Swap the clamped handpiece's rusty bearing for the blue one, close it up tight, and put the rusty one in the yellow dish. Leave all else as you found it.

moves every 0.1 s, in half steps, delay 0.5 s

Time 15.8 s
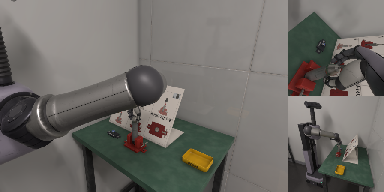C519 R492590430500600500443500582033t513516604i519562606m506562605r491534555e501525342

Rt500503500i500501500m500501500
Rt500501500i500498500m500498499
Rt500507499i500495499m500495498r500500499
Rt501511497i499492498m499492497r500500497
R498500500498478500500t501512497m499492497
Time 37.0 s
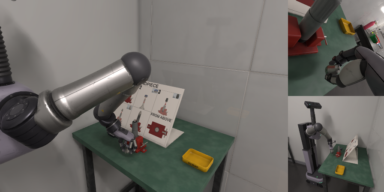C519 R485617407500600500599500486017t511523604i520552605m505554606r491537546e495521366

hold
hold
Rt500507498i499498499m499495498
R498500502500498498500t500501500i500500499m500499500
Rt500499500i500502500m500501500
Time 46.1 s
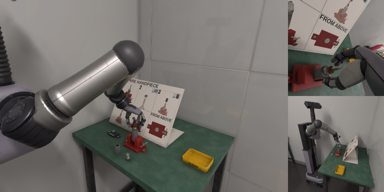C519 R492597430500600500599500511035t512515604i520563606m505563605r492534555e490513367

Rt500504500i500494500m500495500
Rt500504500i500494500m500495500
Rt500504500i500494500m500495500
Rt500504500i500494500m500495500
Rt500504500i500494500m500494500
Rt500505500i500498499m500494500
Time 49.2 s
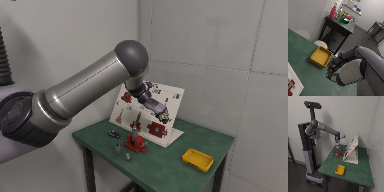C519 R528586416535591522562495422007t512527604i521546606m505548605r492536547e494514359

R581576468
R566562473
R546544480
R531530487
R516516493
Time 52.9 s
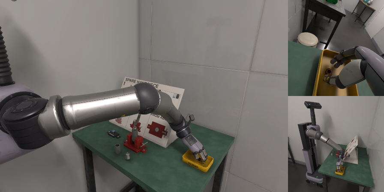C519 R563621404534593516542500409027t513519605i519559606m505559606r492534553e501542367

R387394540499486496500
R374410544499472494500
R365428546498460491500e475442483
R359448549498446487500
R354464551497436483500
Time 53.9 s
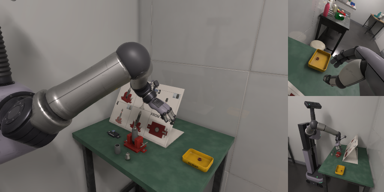C519 R526583418535590525565496425028t513519605i519559606m506559605r492534555e494514358

R401504561474426499500
R413510561469428502500
R421514563465428504500
R427520564462430505500
R431524565462430505500e495518540
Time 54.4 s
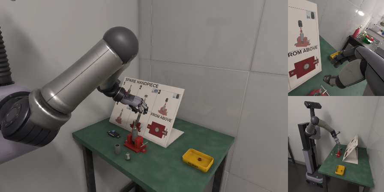C519 R496580430526589537594484471028t513519605i519559606m506559605r492534555e487505362

R431540565462432505500
R432560563465436504500
R439588554473450503500
R452606542481466503500
R468608529489482502500
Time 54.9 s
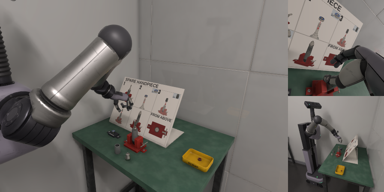C519 R477583443508597522595486529028t513519605i519559606m506559605r492534555e482504369

R481598517496492501500
R488574510
R491552504
R494528501
hold
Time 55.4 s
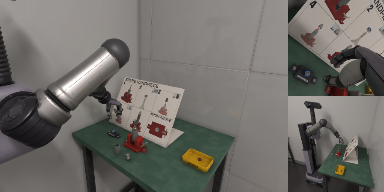C519 R464600455500600501576499565028t513519605i519559606m506559605r492534555e480512384

R498502500
hold
hold
R498514500
R498528500
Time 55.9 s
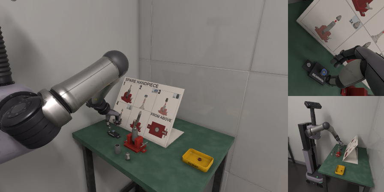C519 R462613456500600500575500566028t513519605i519559606m506559605r492534555e478522392

R498538500
R500536500
R500524498
hold
R498502500
hold
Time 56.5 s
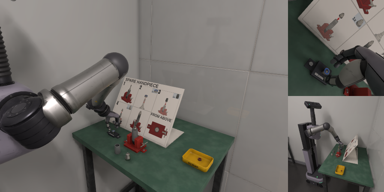C519 R462617457500600500575500566028t513519605i519559606m506559605r492534555e478523393

hold
Rt500505500i500494500m500496500
Ri500493500m500495500
Rt500505500i500493499m500495500
Rt500505500i500493499m500495500
Rt500504500i500494500m500495500
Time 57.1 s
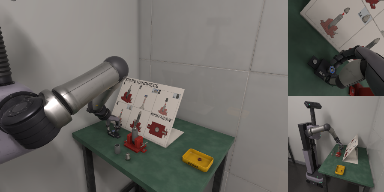C519 R462621456500600500575500566028t513519605i519559606m506559605r492534555e477526395

Rt500505500m500495500
Rt500505500i500495500m500495500
Rt500502499i500498499m500499499
Rt500506497i500497498m499497498r500500499
Rt501510497i499496498m499496498r500500497
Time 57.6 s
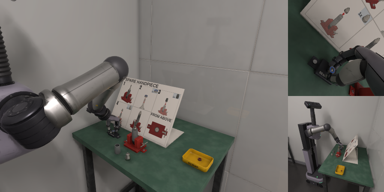C519 R462621457500600500575500566013t513525605i520550605m506553605r492534555e477526395

R498496500
R498484500t501508498
R500466498m500496498r500500498
R508440491r500500498
R515418484t500507498r500500498e519450453
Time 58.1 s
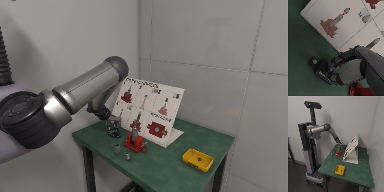C519 R462621457500600500575500566009t513527604i520547605m505550605r492534555e477526395

R525396476
R532382469r500500498
R539378464
R544384459
R556408449r500501498
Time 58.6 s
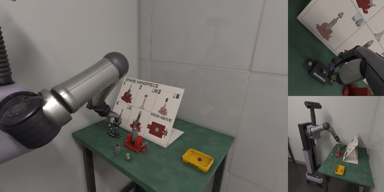C519 R463614456500600500575500566008t513528604i520547605m505550605r492534551e478523393

R566434439
R575464433
R577484433
R573496436r500501499
R561504444
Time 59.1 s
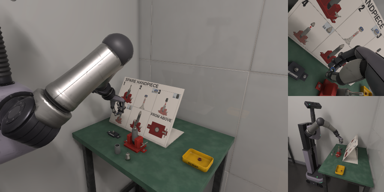C519 R472587447500600500575500566008t513528604i520547605m505550605r492534549e484507371

R542512461
R522518478
R508516491
hold
hold
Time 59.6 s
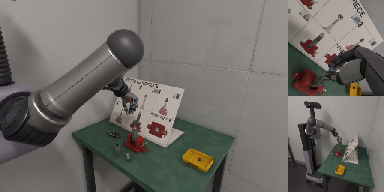C519 R488583434500600500575500566008t513528604i520547605m505550605r492535547e490507354

R498498502
hold
hold
R497504504
R495510503
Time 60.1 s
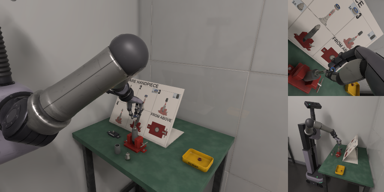C519 R492586430500600500575500566008t513528604i520547605m505550605r492536546e492510348

R495514503
R495514503
R498512502t499508498
R498510502e508510503
R498506502
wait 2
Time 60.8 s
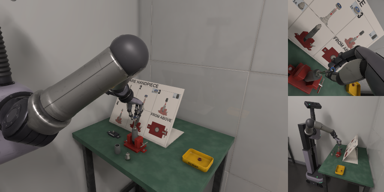C519 R492588431500600500575500566008t513528604i520547605m505550605r492536546e493510349

hold
R498512500
R498526500
R498536502
R498536502
R498530502
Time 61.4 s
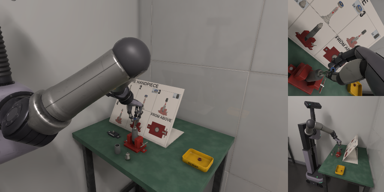C519 R492589431500600500575500566008t512528604i520547605m505550605r492536546e494511350

R498520500
R498512500
hold
hold
hold
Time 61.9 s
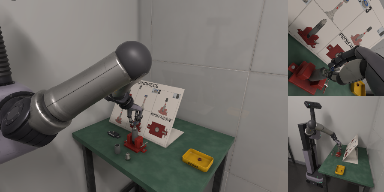C519 R492595431500600500575500566008t512528604i520547605m505550605r492536546e495513352

Rt501504499i500498499m500498499
R498500502500498500500t500499500i500499500m500499500
Rt500498500i500502500m500502500
R498496502500500500500t500497500i500503500m500503500
R498482500t500497500i500505500m500504500
R498462500t500493500i500510500m500508500r500499502
R498440500t500490500i500514500m500511500r500499504
R492430499500504500500t501491500i500512500r500499504
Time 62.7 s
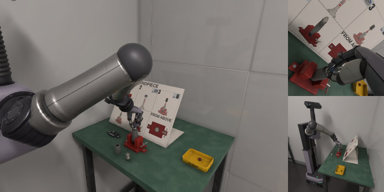C519 R492598431500600500575500566009t512527605i520547605m505551605r492536546e495515354

R472436485500522500500r500499505
R449454470500544500500r500499505
R429476456498560500500
R422498451498568500500
R425530452498568500500r500500501
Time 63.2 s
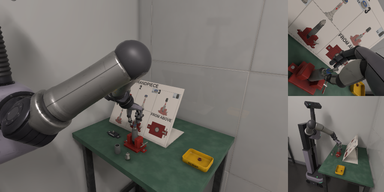C519 R492592431500600500575500566025t512520605i520557605m505559605r492535548e494512351

R435560456500562498500r500500501
R454588471500542500500e488524589
R474604485500522500500e501544586
R489602494
R496588497
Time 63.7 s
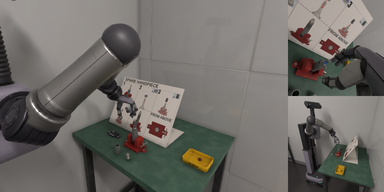C519 R481584424499600500592500540037t513514605i520564605m505564605r492534555e487504354

R498566500500500500500
R498546500
R498524500
hold
hold
